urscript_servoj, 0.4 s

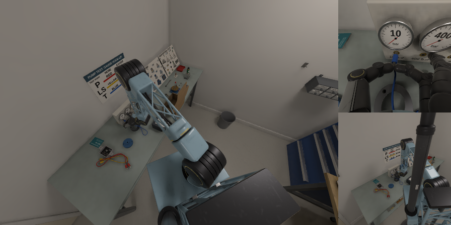R joints -21 63 -3 115 -30 -53 99, 711 336 52, 55 60 -59, 70 -71 -7, 0, tips 0 -14 159, 30 94 176, 0 9 160, -30 106 172. Torso joints 694. Base. Camera 8 175 987, 56 -23 -80, -38 -93 0
servoj([-0.3710, 1.0998, -0.0462, 1.9991, -0.5193, -0.9269, 1.7323])
rq_move(255)
set_thumb([0.000, -0.014, 0.159])
set_index([0.030, 0.094, 0.176])
set_middle([0.000, 0.009, 0.160])
set_ring([-0.030, 0.106, 0.172])
set_torso([0.694])
set_base([0.000, 0.000, 0.0000])

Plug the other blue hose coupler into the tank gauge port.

servoj([-0.3490, 1.1971, -0.0270, 1.9945, -0.4425, -1.2104, 1.6580])
set_thumb([0.000, 0.005, 0.145])
set_index([0.030, 0.096, 0.175])
set_middle([0.000, -0.019, 0.140])
set_ring([-0.030, 0.108, 0.170])
set_base([0.000, 0.000, 0.0004])
